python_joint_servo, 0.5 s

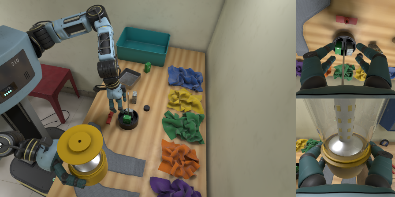R joints 61 64 -53 128 29 -53 147, 583 -180 277, 93 26 -26, 26 -96 -1, 97, tips 18 -56 131, 19 58 131, -19 57 132, -19 -56 132. L joints 113 40 -112 103 95 -77 -11, 505 164 121, 17 6 -98, -32 95 0, 49, tips 19 32 131, 19 -33 131, -19 -34 131, -19 34 131. Torso joints 621. Base. Camera 796 -346 847, -19 63 -75, 92 38 8
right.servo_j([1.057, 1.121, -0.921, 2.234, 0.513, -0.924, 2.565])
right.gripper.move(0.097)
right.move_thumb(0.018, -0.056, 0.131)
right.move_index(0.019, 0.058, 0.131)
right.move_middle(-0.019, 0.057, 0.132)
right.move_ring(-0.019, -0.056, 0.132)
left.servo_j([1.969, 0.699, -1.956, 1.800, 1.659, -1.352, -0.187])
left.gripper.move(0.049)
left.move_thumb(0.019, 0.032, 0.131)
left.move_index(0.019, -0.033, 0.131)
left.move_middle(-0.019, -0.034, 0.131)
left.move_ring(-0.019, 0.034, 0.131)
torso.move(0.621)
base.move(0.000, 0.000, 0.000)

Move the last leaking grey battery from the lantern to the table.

right.servo_j([1.061, 1.120, -0.920, 2.234, 0.516, -0.929, 2.563])
right.gripper.move(0.083)
right.move_thumb(0.018, -0.021, 0.131)
right.move_index(0.020, 0.011, 0.129)
right.move_middle(-0.018, 0.015, 0.130)
right.move_ring(-0.018, -0.014, 0.129)
left.servo_j([1.885, 0.887, -1.911, 1.736, 1.753, -1.271, -1.623])
torso.move(0.619)
